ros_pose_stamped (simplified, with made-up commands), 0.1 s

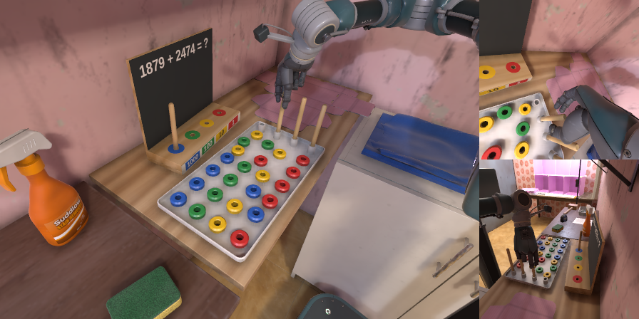R 494 -138 127, -11 11 -99, 69 -70 -16, 31, tips 15 23 124, 23 70 125, 6 70 125, -10 40 66, -21 39 59. Camera 170 425 457, 48 -59 -65, -74 -67 6
pose: {position: {x: 0.4936, y: -0.1380, z: 0.1267}, orientation: {x: -0.922, y: -0.378, z: 0.032, w: 0.072}}
gripper: {position: 0.0313}
thumb: {thumb_x: 0.0151, thumb_y: 0.0234, thumb_z: 0.1242}
index: {index_x: 0.0233, index_y: 0.0698, index_z: 0.1254}
middle: {middle_x: 0.0060, middle_y: 0.0695, middle_z: 0.1249}
ring: {ring_x: -0.0100, ring_y: 0.0401, ring_z: 0.0659}
little: {little_x: -0.0211, little_y: 0.0391, little_z: 0.0594}

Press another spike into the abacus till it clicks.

pose: {position: {x: 0.4940, y: -0.1380, z: 0.0970}, orientation: {x: -0.923, y: -0.378, z: 0.031, w: 0.072}}
thumb: {thumb_x: 0.0150, thumb_y: 0.0234, thumb_z: 0.1239}
middle: {middle_x: 0.0060, middle_y: 0.0696, middle_z: 0.1249}
ring: {ring_x: -0.0101, ring_y: 0.0400, ring_z: 0.0655}
little: {little_x: -0.0211, little_y: 0.0387, little_z: 0.0594}
